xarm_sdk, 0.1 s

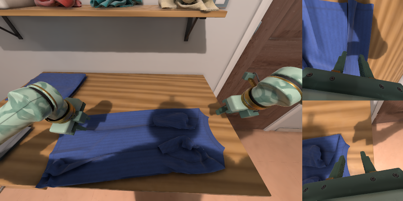R 514 -304 856, 40 4 -92, 11 -99 0, 43. L 474 268 829, 33 4 -94, 94 -10 33, 33. Base. Head 0 45. Camera 227 1 1205, 71 0 -70, 0 -100 0
right.set_servo_cartesian([514.3, -303.6, 856.0, 179.9, -23.5, 6.4])
right.set_gripper_position(329)
left.set_servo_cartesian([474.5, 268.5, 829.3, 160.7, -3.8, 85.5])
left.set_gripper_position(252)
base.move(0.0, 0.0, 0.0)
head.move(0.0, 44.8)

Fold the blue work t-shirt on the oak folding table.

right.set_servo_cartesian([514.9, -304.6, 855.9, 180.0, -23.5, 6.4])
left.set_servo_cartesian([475.0, 267.4, 829.3, 160.8, -3.9, 85.5])
base.move(0.8, -55.6, 0.8)
head.move(-0.1, 44.7)
